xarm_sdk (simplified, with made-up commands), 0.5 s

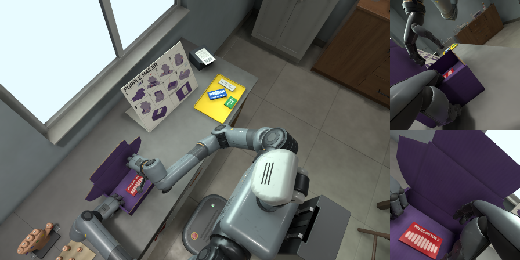R 523 80 125, -1 0 -100, 100 -7 -1, 82, tips 16 -3 124, 28 96 125, 6 96 125, -17 96 121. L 523 247 17, -1 -24 -97, 2 97 -25, 3, tips 17 -40 121, 25 -60 124, 6 -60 125, -14 -61 121. Camera 189 248 1232, 19 -40 -90, -83 -55 6
right.set_servo_cartesian([523.2, 79.8, 124.9, -179.6, 0.2, 85.8])
right.set_gripper_position(730)
right.move_thumb(16.5, -2.7, 123.7)
right.move_index(28.1, 96.0, 124.5)
right.move_middle(5.6, 96.4, 124.6)
right.move_ring(-17.0, 96.1, 120.8)
left.set_servo_cartesian([523.4, 247.4, 17.2, -165.8, -0.2, 178.7])
left.set_gripper_position(30)
left.move_thumb(17.1, -40.1, 121.5)
left.move_index(24.7, -59.8, 124.4)
left.move_middle(5.6, -60.1, 124.6)
left.move_ring(-13.8, -60.9, 121.2)

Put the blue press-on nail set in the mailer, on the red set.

right.set_servo_cartesian([511.3, -70.5, 121.9, -179.5, 0.4, 77.6])
right.set_gripper_position(732)
right.move_thumb(16.5, -2.6, 123.8)
right.move_index(28.3, 96.3, 124.5)
right.move_middle(5.6, 96.6, 124.7)
right.move_ring(-16.7, 96.3, 120.8)
left.set_servo_cartesian([522.5, 247.4, 7.1, -165.9, -0.7, 178.9])
left.set_gripper_position(0)
left.move_thumb(19.9, -57.3, 114.7)
left.move_index(23.6, -47.2, 120.5)
left.move_middle(5.6, -52.4, 121.4)
left.move_ring(-13.7, -57.1, 120.0)
